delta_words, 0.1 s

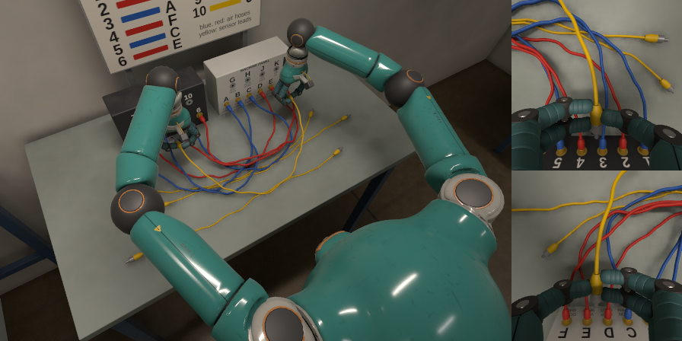R 129 745 775, -1 100 0, -82 -1 -57, 7, tips 0 -13 128, 12 11 130, -12 11 130. L -193 746 579, -1 100 1, -88 0 -47, 7, tips 0 12 128, 12 -11 129, -12 -12 130. Base. Camera 850, 2 83 56, 100 -3 0

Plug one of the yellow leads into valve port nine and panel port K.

R left 3 away 5 tipaway 0 close 7t500508495i500491494m500491495 L left 4 away 6 tipaway 0 close 7t500491495i500508496m500508496 B500500500
